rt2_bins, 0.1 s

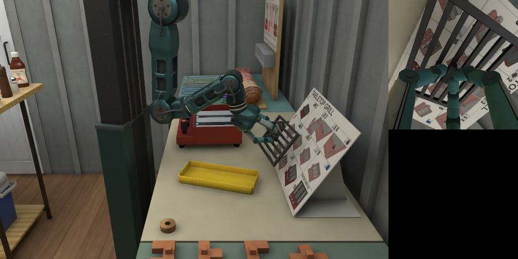R 425 34 146, 78 24 -58, 54 23 81, 7, tips 0 -19 153, 7 4 148, -7 4 148. Base. Camera 473 -1065 627, -27 88 -39, 96 28 -3

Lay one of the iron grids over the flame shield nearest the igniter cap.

0 130 138 128 138 131 120 255 128 128 128 128 128 128 128 128 128 128 128 128
